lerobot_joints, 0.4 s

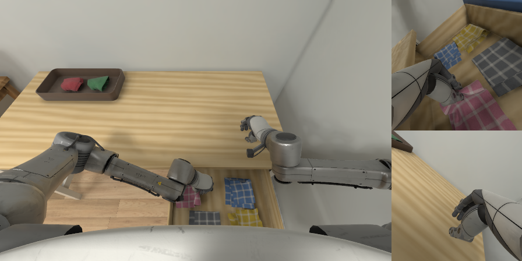R joints 30 65 -78 133 -15 -65 92, 500 -208 943, 28 5 -96, 95 15 28, 27, tips 15 29 134, 25 72 135, 6 72 135, -11 72 132. L joints 44 30 -105 110 22 -43 24, 321 -21 729, 0 16 -99, -1 99 16, 0, tips 16 -38 135, 25 -52 135, 6 -54 135, -11 -51 132. Torso joints 834. Base. Head 0 56. Camera 126 -1 1521, 56 0 -83, 0 -100 0
{"right_j1.pos": 29.6, "right_j2.pos": 64.6, "right_j3.pos": -77.6, "right_j4.pos": 132.6, "right_j5.pos": -15.2, "right_j6.pos": -65.0, "right_j7.pos": 91.9, "right_grip.pos": 26, "right_thumb_x.pos": 15.1, "right_thumb_y.pos": 29.3, "right_thumb_z.pos": 133.9, "right_index_x.pos": 24.8, "right_index_y.pos": 72.0, "right_index_z.pos": 135.1, "right_middle_x.pos": 6.5, "right_middle_y.pos": 72.1, "right_middle_z.pos": 135.4, "right_ring_x.pos": -11.3, "right_ring_y.pos": 72.4, "right_ring_z.pos": 131.6, "left_j1.pos": 44.0, "left_j2.pos": 29.6, "left_j3.pos": -105.0, "left_j4.pos": 109.7, "left_j5.pos": 22.5, "left_j6.pos": -42.9, "left_j7.pos": 23.8, "left_grip.pos": 0, "left_thumb_x.pos": 16.4, "left_thumb_y.pos": -37.9, "left_thumb_z.pos": 135.2, "left_index_x.pos": 25.3, "left_index_y.pos": -52.4, "left_index_z.pos": 135.2, "left_middle_x.pos": 5.8, "left_middle_y.pos": -53.7, "left_middle_z.pos": 135.5, "left_ring_x.pos": -11.1, "left_ring_y.pos": -51.3, "left_ring_z.pos": 131.5, "t1.pos": 834.5, "forward.pos": 0.0, "left.pos": 0.0, "turn_left.pos": 0.0, "pan.pos": 0.1, "tilt.pos": 55.9}

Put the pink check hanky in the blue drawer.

{"right_j1.pos": 29.6, "right_j2.pos": 64.6, "right_j3.pos": -77.5, "right_j4.pos": 132.5, "right_j5.pos": -15.2, "right_j6.pos": -65.0, "right_j7.pos": 92.0, "right_grip.pos": 26, "right_thumb_x.pos": 15.0, "right_thumb_y.pos": 28.6, "right_thumb_z.pos": 133.8, "right_index_x.pos": 24.8, "right_index_y.pos": 72.1, "right_index_z.pos": 135.2, "right_middle_x.pos": 6.4, "right_middle_y.pos": 72.2, "right_middle_z.pos": 135.5, "right_ring_x.pos": -11.3, "right_ring_y.pos": 72.6, "right_ring_z.pos": 131.7, "left_j1.pos": 44.8, "left_j2.pos": 25.8, "left_j3.pos": -105.8, "left_j4.pos": 106.5, "left_j5.pos": 23.2, "left_j6.pos": -43.9, "left_j7.pos": 25.1, "left_grip.pos": 0, "left_thumb_x.pos": 18.4, "left_thumb_y.pos": -56.9, "left_thumb_z.pos": 129.3, "left_index_x.pos": 22.4, "left_index_y.pos": -42.9, "left_index_z.pos": 131.3, "left_middle_x.pos": 5.7, "left_middle_y.pos": -48.9, "left_middle_z.pos": 133.0, "left_ring_x.pos": -11.1, "left_ring_y.pos": -51.9, "left_ring_z.pos": 131.5, "t1.pos": 834.6, "forward.pos": 0.0, "left.pos": -0.1, "turn_left.pos": 0.0, "pan.pos": 0.1, "tilt.pos": 55.9}
